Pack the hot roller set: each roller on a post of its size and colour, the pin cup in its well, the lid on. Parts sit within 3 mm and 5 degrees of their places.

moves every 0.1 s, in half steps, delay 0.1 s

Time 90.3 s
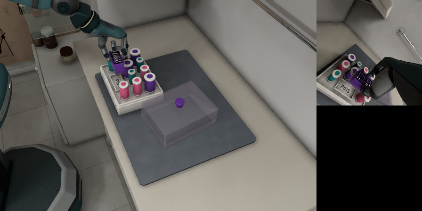C549 R468647431504599490596500530016t515526624i515569625m507544563e359567411

R490514502
R494508501
hold
hold
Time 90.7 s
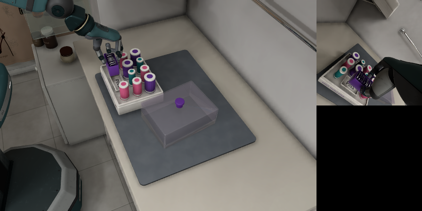C549 R465649431503599490595500530016t515526624i515569625m507544563e356567410

R500500500
hold
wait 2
R500514502497494493500
R503528504495490485500
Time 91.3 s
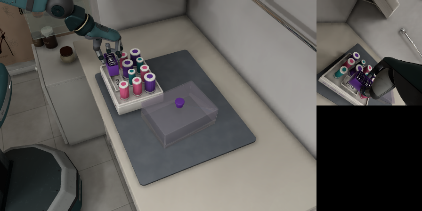C549 R466650432504599490595500530016t515526624i515569625m507544563e356567410

R505538505494488479500
R505546505493486477500
R505544505495490485500
R505538505497494494500
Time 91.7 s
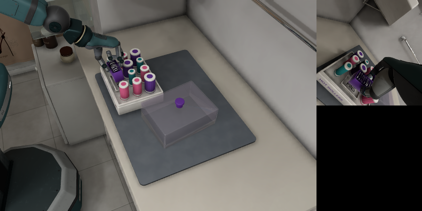C549 R467660432520597486591487540016t515526624i515569625m507544563e358567411

R505528505
R502516502
R498508500
R494502501
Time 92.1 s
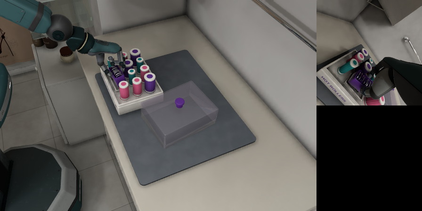C549 R468664433521597486590487541016t515526624i515569625m507544563e361567411

R492500502502502502500
R490500502505506503500
R498504498505506507500
R506508497502506512500
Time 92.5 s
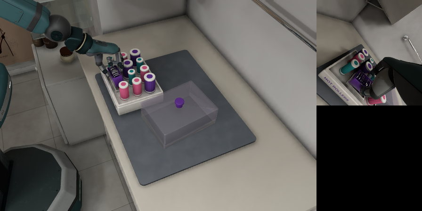C549 R466664433519597488591487539016t515526624i515569625m507544563e360567411

R509512496499504516500
R509510496497500515500t500507498i501492498
R509508496496500513500t500502500i500497500
R507508496498500509500t500499500i500501500
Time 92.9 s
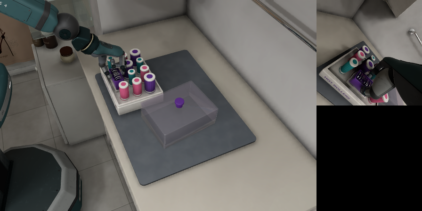C549 R468667432507599486593499537016t515526624i514570625m507544563e366568412

R506502497499500504500t500497500i500503500
Rt500497500i500504500
hold
hold
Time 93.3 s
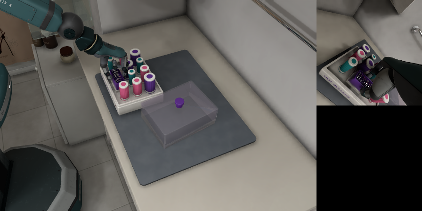C549 R469667432505599486593501537021t515523624i514573625m507544563e367568412

R500498500
hold
hold
hold
R504474497500502502500
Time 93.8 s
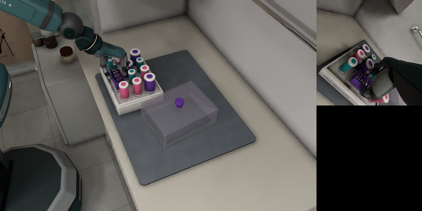C549 R469667432505599486593501537022t515522624i514574625m507544563e367568412

R511450494502506502500
R525452483509518502500i501498500m500499504
R540466474513528504500m500499507
R545482471515530503500m500498507
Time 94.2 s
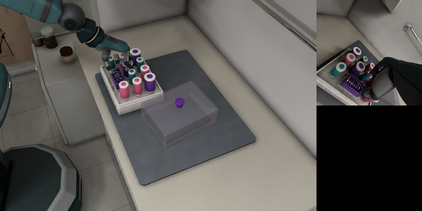C549 R474657429501600492597501525021t515522624i515573625m507543566e367568412

R545494469515530503500m500500506
R546498466516532501500m500501505
R546500466516532499500
R544500467516530499500
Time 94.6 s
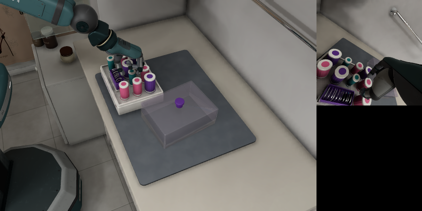C549 R484657423499600504600501501021t515522624i515572625m507544573e374570411

R546498466516530499500
R546500466516530497500
R544500467518530497500
R544500467517530495500
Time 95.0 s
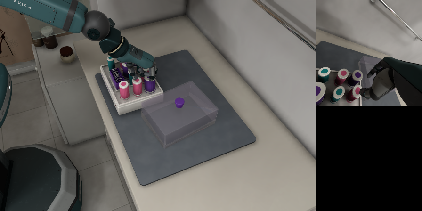C549 R493656417502599515598501481021t515522624i515572625m507544574e380572410

R546500464517530493500
R546500464517528493500
R544500467517528493500
R542500467518528490500
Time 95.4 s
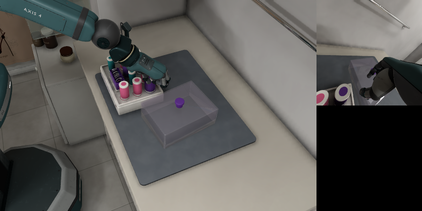C549 R505656410512595529591501458021t515522624i515572625m507544574e388576407

R542500467518528488500
R544500467518526486500
R544502467517526484500
R541502468519524484500
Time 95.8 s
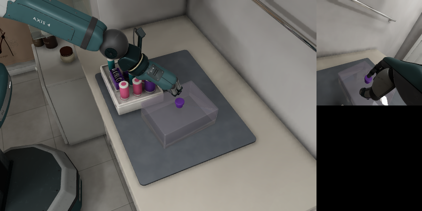C549 R515656403528588538580500440021t515522624i515572625m507544574e394579405

R535502473518522486500
R525510481512514489500
R512516489505506493500
R503514493502502498500
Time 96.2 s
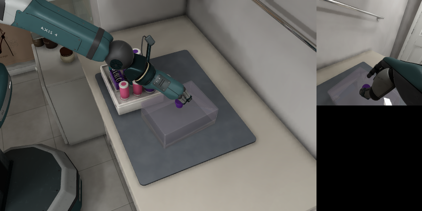C549 R521658400539582542573500431021t515522624i515572625m507544574e397582404

R501506496502502498500
R502504498
hold
hold
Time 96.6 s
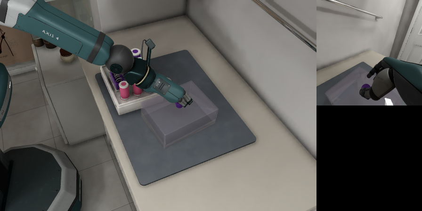C549 R522659399540581542572500431021t515522624i515572625m507544574e398582404

hold
R497516505
R494532509500498500500t501505500i500495500
R495534507
R498528502t501505500i500495500
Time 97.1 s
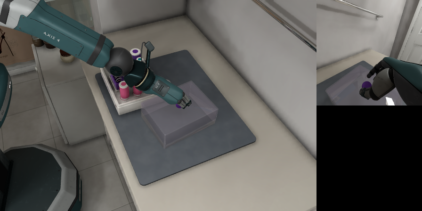C549 R521663400540581542573500431018t515524624i515570626m507544574e399583404

R498518500t500505500i500495500
R500508500t500499500i500495500
R500502500i500494500
Rt500502499i500497499
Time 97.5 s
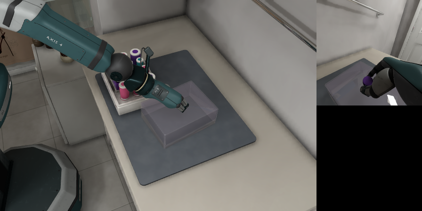C549 R521666400540581542573500431013t516526625i515564626m507544574e400584404

Rt500508498i501494498m500500499
Rt500512498i501491497m500500497
Ri501491497
R502500500498498502500t500510498i501491497m500500497
R508500500495494505500m500500497
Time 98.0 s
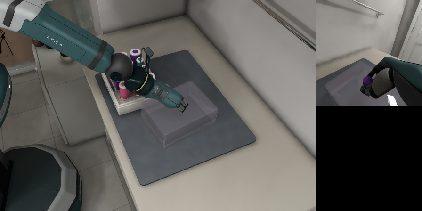C549 R521667400540581542573500431010t516529624i515563625m507544572e400584404

R517498503489490508500t500506498i501494498m500500497
R521498504486484511500t499505499i501495499m500500497
R521498504482482514500t499507499i501494499m500500497
R517498503482480514500t499508498i501493498m500500497
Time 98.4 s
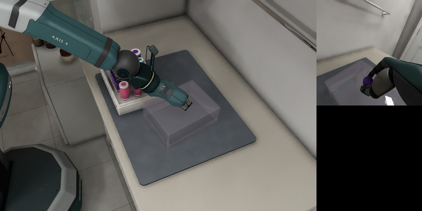C549 R524666401530588538579500438010t516528624i515563625m507544568e404587404

R515498503482478512500t499510498i501492498m500500497
R511498504482478510500t500510497i502491497m500500497
R509498502483478507500
R507498503483478507500m500501498
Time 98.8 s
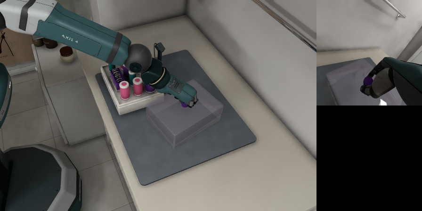C549 R526666402517594531587500450010t516529624i515563625m507544564e407590404

R509496504483478507500t498509498i501491498
R509498504483476507500
R507498503483476505500
R507498503482476503500
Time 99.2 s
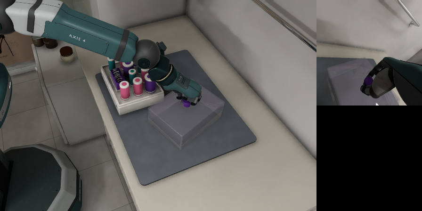C549 R527666402507598520594500466010t516529624i516562625m507545562e410593404

R507498505482476503500
R507498505482476503500
R505498505484476503500
R505498505484476503500
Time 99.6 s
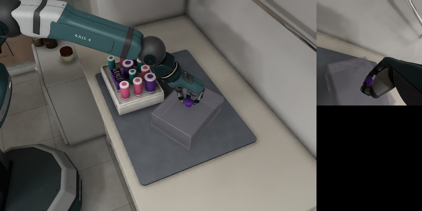C549 R529666402501600507599500484009t515529624i516562625m507545562e413596405

R505498505484476501500
R505500505484476499500
R505500505484476499500
R505500505484476499500
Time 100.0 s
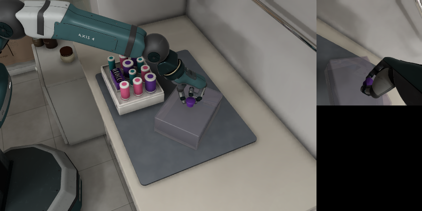C549 R530666403500600493600500504009t515529624i516562625m507545562e414597406

R505500503482476500500
R503500504481476498500
R503500504483476495500t499510497i501493498
R503500504483476495500
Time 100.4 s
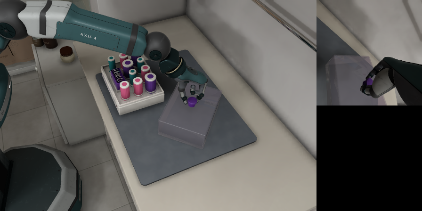C549 R531666403504598480597500523009t516529624i516561625m507545562e414597407

R505502503483476495500
R503502504482478493500
R503500504484480493500
R503492504489486496500
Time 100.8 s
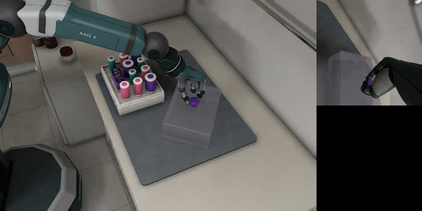C549 R532666403513594469592500539008t516530624i516561625m507545562e413596407

R500486502493492497500
R500486500
R500490500
R500494500500500500500
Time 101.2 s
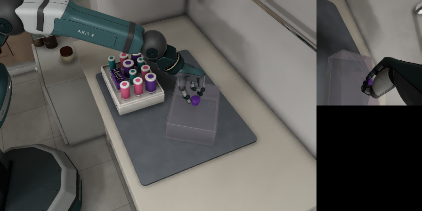C549 R532664403517592465590500544008t515531624i516561625m507545562e413596408

hold
hold
hold
hold
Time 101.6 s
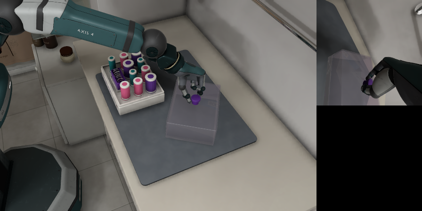C549 R532664404517592465590500544008t515531624i516561625m507545562e413596408

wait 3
R500508500
R500516500t501506498i501495498
R500512500t500502500i500498500
Rt500499500i500501500
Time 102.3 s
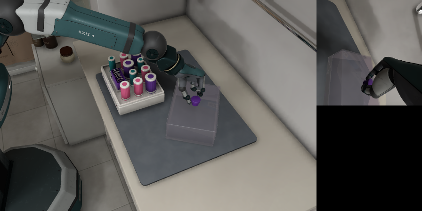C549 R532666404517592465590500544008t516530624i516561625m507545562e413596408

Rt499497500i500503500
Rt499495500i500505500
Rt499489500i500512500m500499505
Rm500498507
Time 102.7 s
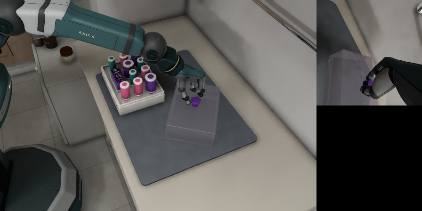C549 R532666404517592465590500544013t516527624i516564625m507545562e413596408

Rt500495500m499499508
Rm499500506
Rm500500505
Ri499500500m500500503
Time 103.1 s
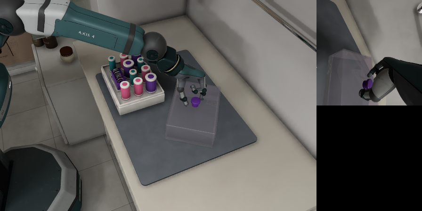C549 R532666404517592465590500544025t515519624i516574625m506544571e413596408

hold
R500498500
hold
hold
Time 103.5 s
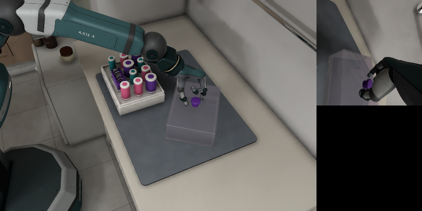C549 R532666404517592465590500544025t515519624i515575625m506544574e413596408

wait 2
R500496498504506501500t500502500i500499500
R501490496511514504500t501506500i501495500m500500499
R503486493518522507500t500501500i500499500m500500501
R505484493520526508500t500505500i501495500m500500499
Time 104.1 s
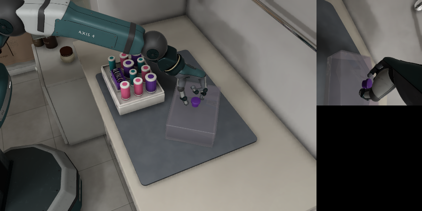C549 R532665403514594468592500539022t515521624i515573625m506544574e413596407

R505484493522528506500t500499500i500500501m500500501
R502484491521528504500
R502482489521528504500
R502482491521530504500
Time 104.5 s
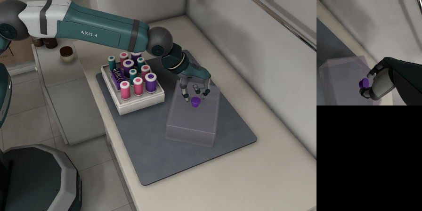C549 R533661402503599484599500517020t515522624i515572626m506543574e416599406

R502484491521530502500i500500499
R502484491520528500500
R502484491520528498500
R500488492518526499500
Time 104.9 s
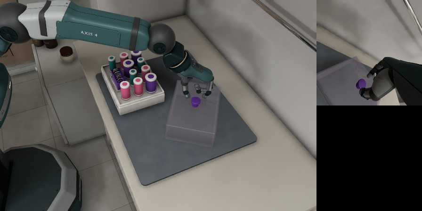C549 R533657401500600500600500494021t515522624i516572625m506543574e416599404

R499498494512518500500
R500510498506510499500
R500512498
R500506498500502500500
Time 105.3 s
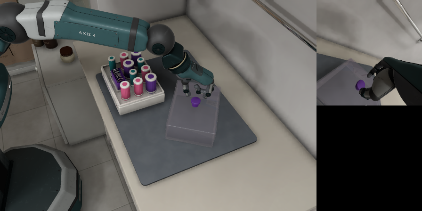C549 R533657400501600508598500482021t515522624i516572625m506543574e415599404

hold
R500502500500500500500
hold
R500500500
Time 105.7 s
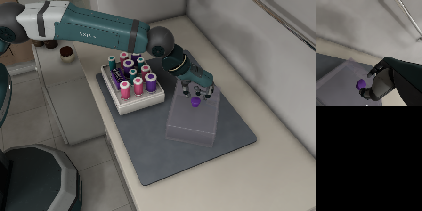C549 R533658400502600508598500482021t515522624i516572625m506543574e415599404

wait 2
R501518504502502500500
R502534508504504499500t500504500i500497500
R501536506
R500528502i500497500
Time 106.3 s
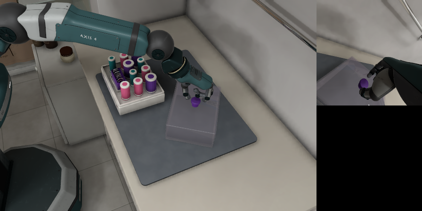C549 R533663401502599510598500480019t516524624i516571625m506543574e416600404

R500518500t499503500i499497500
Rt499498500i499497500
R500500500i500496500
Ri500496500
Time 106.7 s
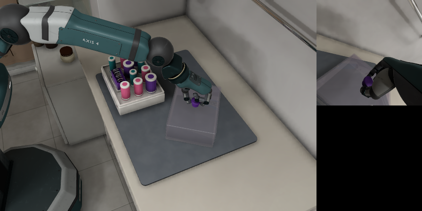C549 R533666401502599510598500480016t515525624i515567625m506543574e416600404

Ri500496500
Ri500496500
Ri500496500
Rt500502500i500498500
R502500502496494501500t501506499i501495498m500500498
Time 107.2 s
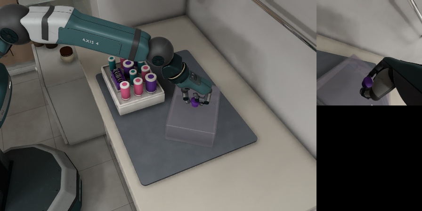C549 R534666401502599510598500480015t515523624i515563626m506543574e416600404

R505500503490486502500t501510498i501492497m500500497
R507498505486480503500t501510498m500500497
R505498505484478501500i501493498m500500497
R503498506484478499500i501493498m500500497
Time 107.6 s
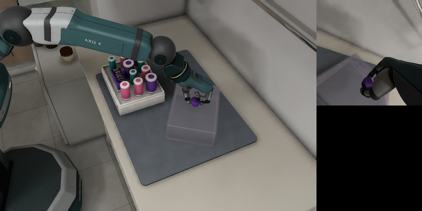C549 R535666402500600502600500491011t515526624i516561624m506544571e418602405

R503498504484478499500t500509498m500500497
R503498504484478499500m500500497
R503498504484476499500
R501498504484478499500m500500497
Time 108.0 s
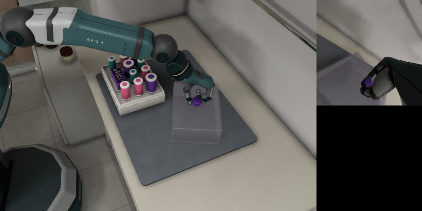C549 R535666402501599490600500509011t516526624i516561624m507544568e418603406

R501500504483478497500
R501500504483478497500m500500497
R501498504485480497500
R500492502489486498500
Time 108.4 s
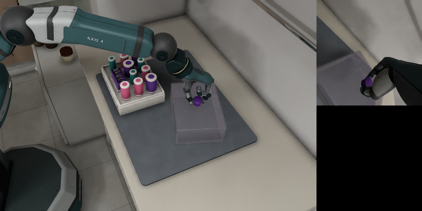C549 R536666402506597478597500525011t516526624i516561625m507544565e418602406

R500486500496494499500m500501498
R500486500498498498500
R500490500
R500492500
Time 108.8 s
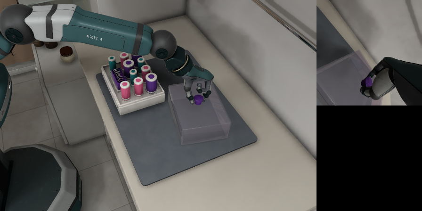C549 R536664402508596474595500530012t515526624i516561625m507545563e417602407

hold
hold
hold
R498494500
R498472500
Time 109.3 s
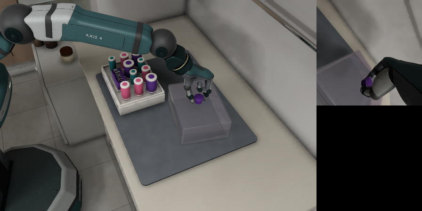C549 R536663402508596474595500530012t515526624i516561625m507545562e417601407

R500444500
R498422502
R494412503500498500500
R483408509
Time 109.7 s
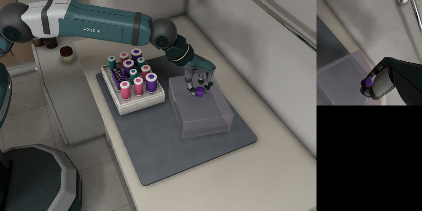C549 R536651403508596475595500530012t515526624i516561625m507545562e416600407

R469416518500498500500
R451434532500496500500
R435456543500494500500
R426476547502494502500
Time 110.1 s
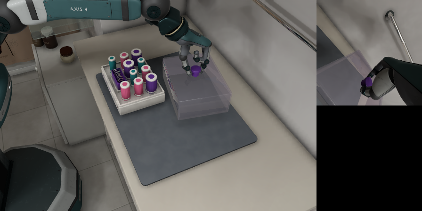C549 R527635408509596475594500533012t515526624i516561625m507545562e406589409

R422490550502494502500
R422500550502492502500
R421500552500492502500
R421500552500492502500
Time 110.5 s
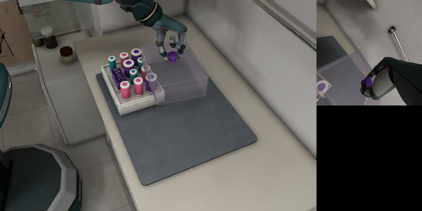C549 R512633417510597476593499537012t515526624i516561625m507545562e393579411

R421500552502492502500
R421502552502492502500
R423500552500490502500
R424500551500488502500
